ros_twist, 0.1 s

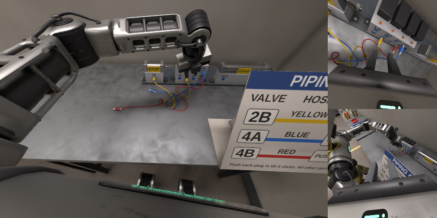R 255 -335 402, 30 83 -47, 94 -34 0, 28. L 531 -47 116, 44 -11 -89, 29 -92 26, 28. Base. Head 8 53. Camera 113 10 403, 59 8 -80, 14 -99 0

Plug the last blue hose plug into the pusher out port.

right_twist: {linear: {x: 0.000, y: 0.000, z: 0.000}, angular: {x: 0.00, y: 0.00, z: 0.00}}
right_gripper: {position: 0.028}
left_twist: {linear: {x: -0.066, y: 0.151, z: -0.041}, angular: {x: 0.35, y: -0.11, z: 0.64}}
left_gripper: {position: 0.028}
cmd_vel: {linear: {x: 0.000, y: 0.000}, angular: {z: 0.00}}
head: {pan: 0.00, tilt: 0.00}
